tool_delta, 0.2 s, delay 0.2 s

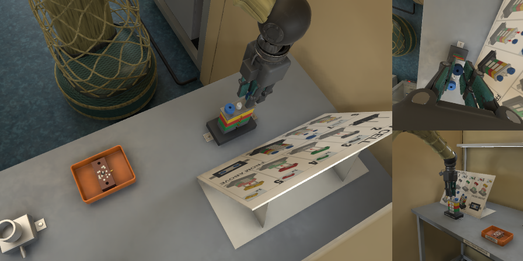R 175 608 396, 0 100 -1, 48 -1 -88, 21. Camera 760, 6 90 44, 100 -7 0

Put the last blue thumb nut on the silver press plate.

R499500505500500500491
